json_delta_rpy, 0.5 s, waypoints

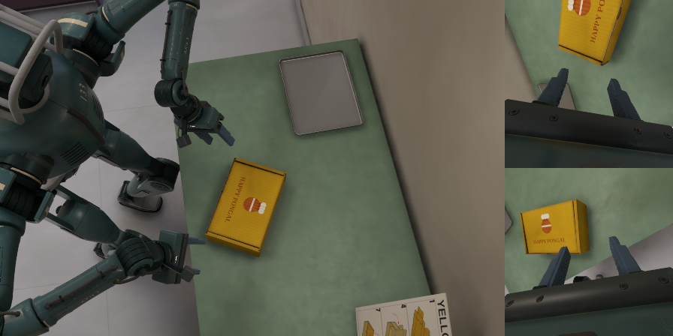R 484 -197 1002, 41 33 -85, 13 -94 -30, 60. L 434 103 1005, 48 -1 -88, -88 1 -48, 60. Base. Camera 710 -394 2215, -13 35 -93, 95 31 -2

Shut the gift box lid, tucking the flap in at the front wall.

{"done": true}
